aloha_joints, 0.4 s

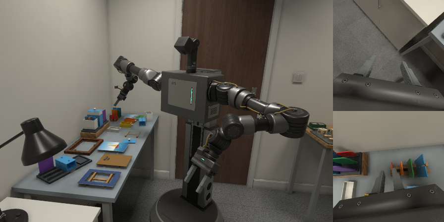R joints 147 68 72 94 72 -12 -36, 70 -816 913, 41 -39 -82, -70 -72 -1, 20. L joints 70 74 -80 128 -54 -29 -64, 490 376 885, 55 -15 -82, -27 -96 0, 67. Torso joints 699. Base. Camera 1102 795 1397, -70 -66 -28, -69 72 3
[1.222, 1.291, -1.404, 2.227, -0.944, -0.508, -1.109, 0.61, 2.569, 1.193, 1.261, 1.640, 1.264, -0.216, -0.631, 0.18, 0.699, 0.000, 0.000, 0.000]

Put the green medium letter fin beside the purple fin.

[1.222, 1.290, -1.404, 2.226, -0.944, -0.508, -1.110, 0.61, 2.619, 1.381, 1.116, 1.336, 1.267, -0.275, -0.401, 0.18, 0.700, 0.000, 0.000, 0.000]
